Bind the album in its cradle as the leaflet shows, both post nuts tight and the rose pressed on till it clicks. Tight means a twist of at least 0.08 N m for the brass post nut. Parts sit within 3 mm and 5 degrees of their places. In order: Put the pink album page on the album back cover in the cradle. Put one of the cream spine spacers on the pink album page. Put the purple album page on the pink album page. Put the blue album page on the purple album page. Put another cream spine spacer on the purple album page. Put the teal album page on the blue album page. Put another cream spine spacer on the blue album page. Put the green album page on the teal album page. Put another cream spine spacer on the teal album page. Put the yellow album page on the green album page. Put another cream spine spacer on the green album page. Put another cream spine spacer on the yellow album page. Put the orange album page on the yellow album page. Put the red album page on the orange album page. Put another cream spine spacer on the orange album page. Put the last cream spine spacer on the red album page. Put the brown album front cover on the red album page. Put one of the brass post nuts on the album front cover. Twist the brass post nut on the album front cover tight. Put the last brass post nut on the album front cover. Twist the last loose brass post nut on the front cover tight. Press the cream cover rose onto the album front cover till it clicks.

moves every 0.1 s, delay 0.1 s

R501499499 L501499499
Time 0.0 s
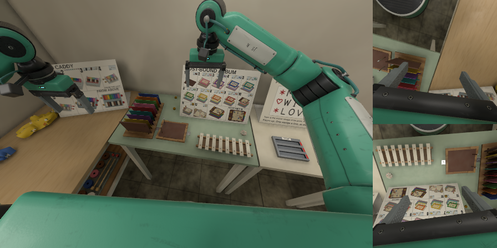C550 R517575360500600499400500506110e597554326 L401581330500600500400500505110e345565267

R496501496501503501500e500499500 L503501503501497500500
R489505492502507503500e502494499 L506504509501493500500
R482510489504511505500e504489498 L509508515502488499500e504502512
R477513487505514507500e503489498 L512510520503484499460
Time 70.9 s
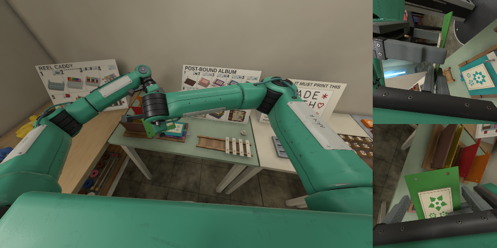C550 R467609338477586545461450577110e571563331 L477605349550549428478587544005e389587318

R501499499501500500484
hold
hold
hold
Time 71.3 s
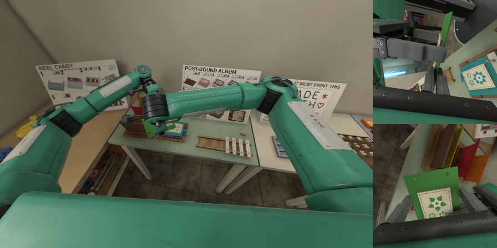C550 R467609339477586545461449577099e571563331 L477605348550549428478587544005e389587318

L501499499500501500514
L501499499500501500513
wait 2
L500498500
L495491510
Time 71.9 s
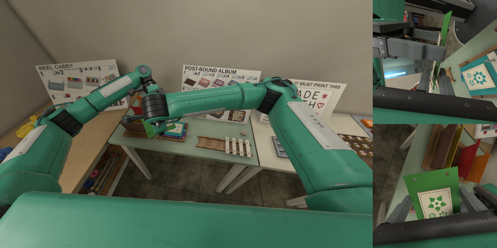C550 R467609338477586545461449577099e571563331 L477605349549549428478587544018e389587319

R501499500499501500500 L489485520501499500500
R504502503497504500500 L480485524500495502500e499485504
R507507506494507500500 L471489521499491505500
R509510510491510499500 L467497510499487507500
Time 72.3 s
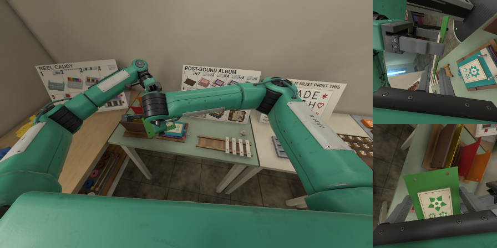C550 R467610339477587544462450578099e571564331 L473601355550549429478587544018e389583320

R511512513489512498500 L468505500499484507503
R513512513489513498500 L471508496499482508500
R513512513489514498500 L475508496499482508500
R513512513488514499500 L480506498499483508496
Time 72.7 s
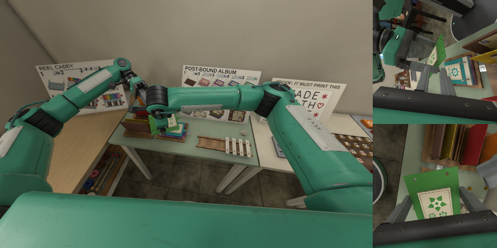C550 R471615344486593534475463589099e572568330 L459601359559554440460584536021e377581311

R513513513488513499500 L485505499498483508500
R513513513489513498500 L490504500498483508500e482492483
R512512513489514498500 L493503500499483508500
R511511513489514498500 L494501500499483508500
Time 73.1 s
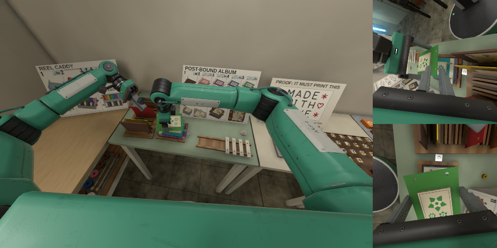C550 R476621350494598519494481598099e573572330 L451605358566560455442579520017e367578302

R511512512489512499500 L495501501499483508500
R508513509492509499500 L496501501499487506500
R506513505496506499500 L498501500499491504500
R503508501 L499500499500495502500
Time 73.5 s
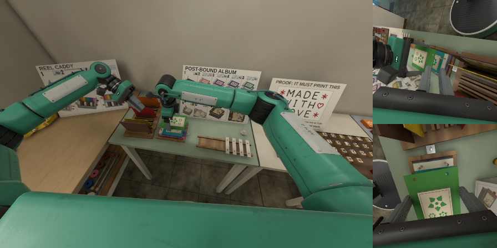C550 R481627357499600502514499599099e571576329 L448606359568568472429571501017e361575296

R502502500500501500500 L500499499500498501500
hold
hold
hold
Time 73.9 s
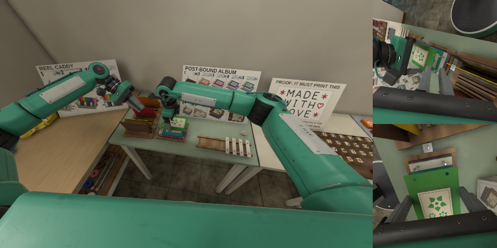C550 R482630357500600500517500599099e571577329 L447606359568569475428569497017e360575295

R493499500 L491499499500496502500
R486500501500499500500 L481499499499491504500
R489501500 L474499500499487506500
R497502500 L473500501499484508500
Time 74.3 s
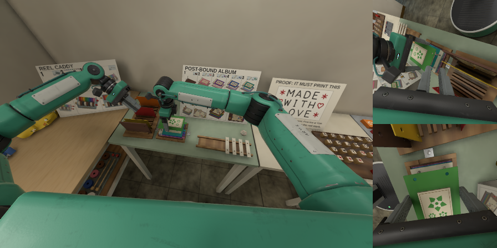C550 R478630358500600500516500599099e568577329 L443606359567571479426567492017e358573291

R502504500 L478500501499483508500
R502506499 L484501500499483508500
R501511499 L489502500499483508500
R501515499 L493502500499483508500
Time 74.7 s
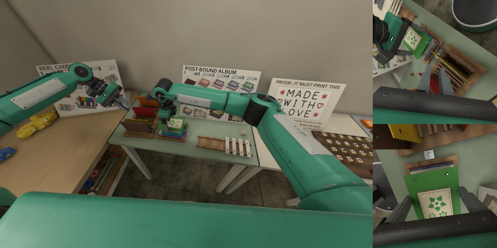C550 R478633358500600500516500599099e567578329 L432607360561579496424557469017e352570283

R501516499 L496502500498483508500e497491496
R501515499 L498502500498483508500e498491498
R501510499 L499502500499483508500
R501505499500500500514 L499502500499483508500
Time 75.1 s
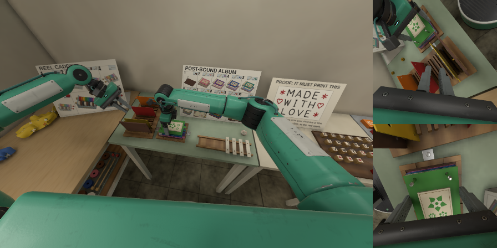C550 R478640358500600500516500599099e567581329 L430609360550586508428546448017e350566280

L498501499499483508500
R501498499 L498502499499483508500
R505488497 L498502499498483508500
R512480495 L498501499498483508500
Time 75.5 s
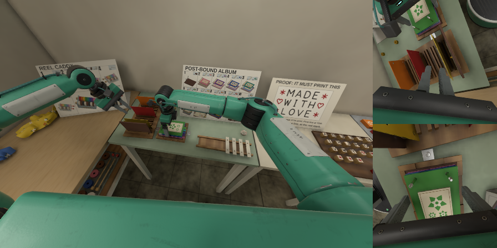C550 R478640358500600500516500599110e567582328 L429610361536592518439537430017e350565279

R527484491 L498501498499483508500
R541493486 L498502498499483508500
R548498484500501500500 L498502498499483508500
R549499484 L498501498499483508500
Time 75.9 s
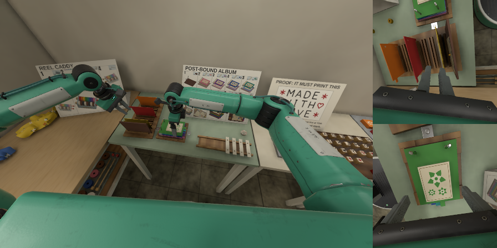C550 R491635354500600500516500599110e579579328 L427611360519596523456529415017e351564282

R548500484 L498501498498483508500
R548500483 L497501498498483508500
R548500483 L497502497499483509500
R548500484 L498502496499484508500
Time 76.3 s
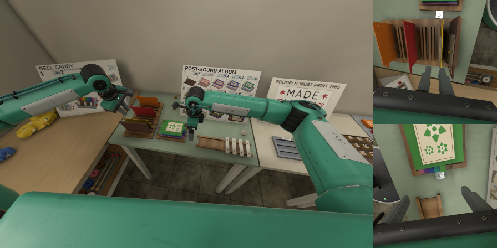C550 R512635347500600501517500599110e600580323 L426612360501597523477522405017e354564287

R548501484 L498506494499488506500
R548501483499501500500 L498509492499492504500
R548500483 L500507493
R548500484
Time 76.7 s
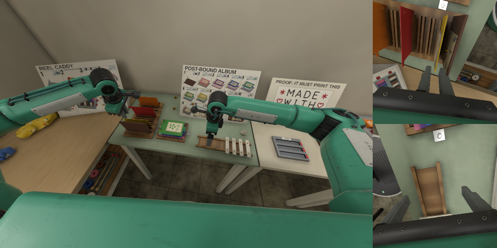C550 R533635341499600500518500598110e620579313 L425615357490597520491520402017e356565291

R547503484500500499500
R544507485
R534508488
R523508491
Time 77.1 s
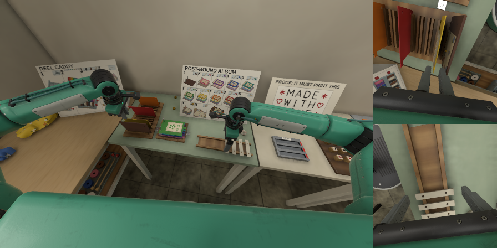C550 R553637335500600500518500598110e637578299 L425616357490597520491520402017e356566291

R511505495
R503501499
hold
hold
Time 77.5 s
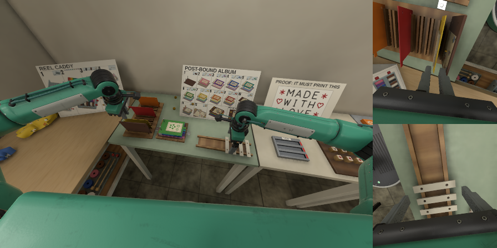C550 R557639333500600500518500598110e641578293 L425616357490597520491519402017e356566291

L500499499
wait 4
R496508499500501500500 L499509502
R493516500 L498519504
R494517500 L499523505e503506503
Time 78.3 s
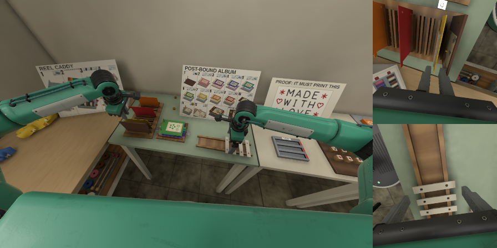C550 R557640333500600500518500598110e640579294 L424616358490597520491520402017e356566291

R498512499 L500523504e504506504
R500506499 L501521503e503505504
L501516502e504507504
L501508503498500501500e505503507
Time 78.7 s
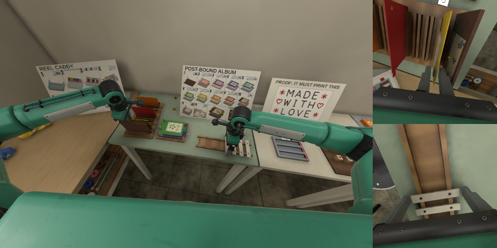C550 R555647333500600500519500598110e639581295 L424628360490597520491519402017e357569292

L500501502495500501500e506501509
R501500499 L501498501
hold
hold
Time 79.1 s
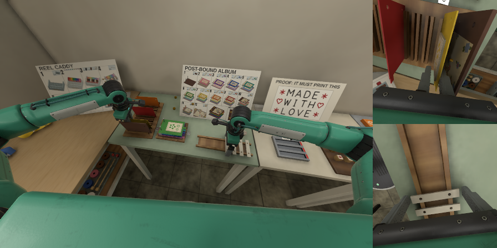C550 R554646334500600500519500598110e639581295 L424630361489598516491515402017e358570294

R500499499500500500484 L500499499500500500483
L500499499
hold
hold
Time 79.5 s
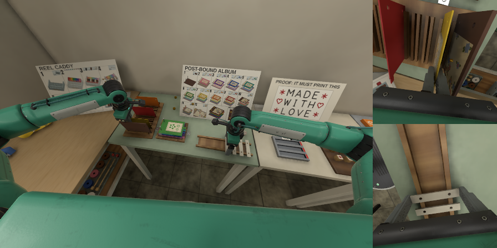C550 R555646334500600500519500598100e639581295 L424630361489598516491515402005e358570294

R500497499 L500497499
R498486500 L500485497
R494475502 L500471496
R479473510 L500457496
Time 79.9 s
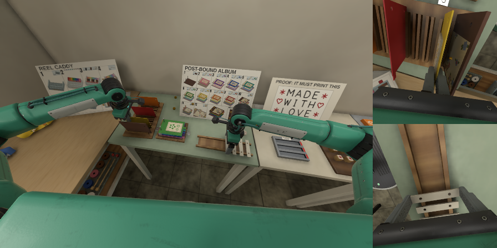C550 R554642334500600500519500598100e639580295 L424626361489598516491515402005e358569294

R464478518 L500449496
R456484523 L500448497500502499500e499481501
R454488524 L500452497500505497500
R453489522 L501468496501510495500
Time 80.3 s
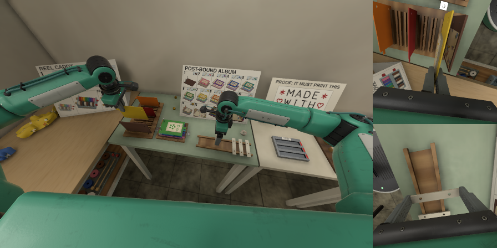C550 R538634342500600499519501598100e627579307 L424605360491598516488515402005e357562293

R452490520501499501500 L502487496501515493500
R451491518 L502497497501517492500
R450491516 L502500496501517492500
R450492513 L503500496502516492500
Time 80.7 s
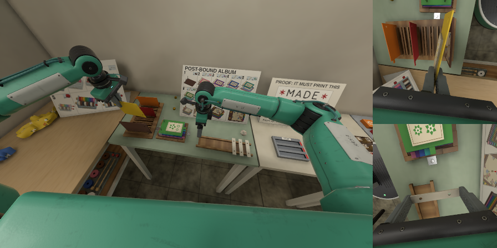C550 R516630351500600499518501598100e607578320 L425599358505598518469519407005e354560289

R449493510 L503499496502516491500
R449495508501499500500 L503498495501517491500
R449495507 L503498495502517492500
R449497507 L503499495502516492500
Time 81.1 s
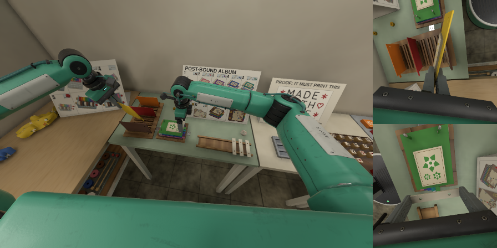C550 R493628356501600499517500599100e585577328 L426599357522596517449526418005e351562282

R451499507 L502499495501516492500
R461502507 L502498496501513493500
R474503506 L502498497501509495500
R488502503
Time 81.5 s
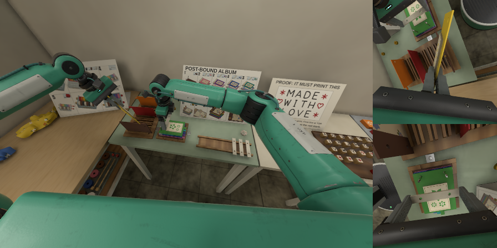C550 R474628359501600500517500599100e565575330 L427599355536592513436534431005e350563278

L502499499500501500500
hold
hold
R492501500499499499500 L501499497500504498500
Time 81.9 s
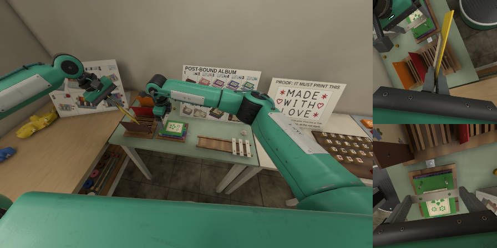C550 R472629359500600500517500599100e561576330 L427599355537592512435535433005e349563277

R484503501 L502498496501508496500
R488503501500500499500 L501498496501511494500
R497502500 L502498495501513493500
R502503499 L503498495501514493500e500500500
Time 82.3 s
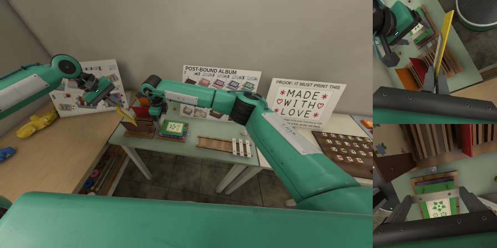C550 R467630360502600499517500599100e555575329 L427599354545589507429541442005e349563276

R502506499 L503498495502515493500
R501510499 L501498495502515493500
R500513499 L501499494501515493500
R501514499 L501498494501515493500
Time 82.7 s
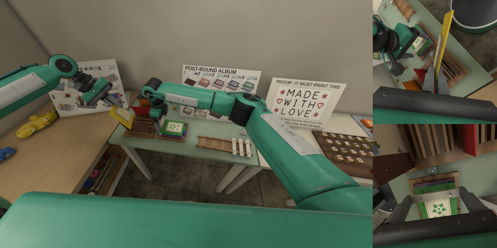C550 R467633360502600499517500599100e555577329 L427598353554584500423549458005e348564275

R501514499 L502498494501514493500
R501510499 L502498494501514493500
R501504499500500500514 L501498494501515493500
L501498494501515493500
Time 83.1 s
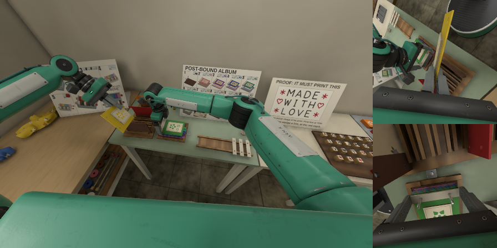C550 R467639360502600499517500599100e555580328 L428598350562577486422559479005e349565277

R501497499 L501498494501515493500
R501485499502498500500 L501498494501515493500
R501471499504496501500 L502498494502515493500
R501463494507492502500 L506498495502514493500
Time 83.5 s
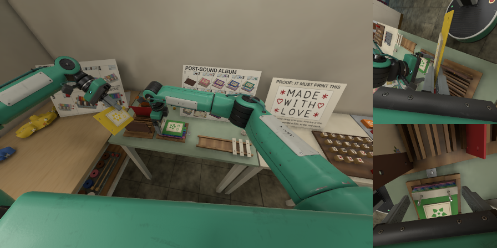C550 R467635360502600501514498599110e555578328 L428598348566570473427568498005e351568280

R502462488510488502500 L510499496501514493500e509505516
R503466481512486502500 L515500497501515493500e512506520
R504472477512486502500 L519500499501515493500
R503474475512486502500 L524501501501515493500
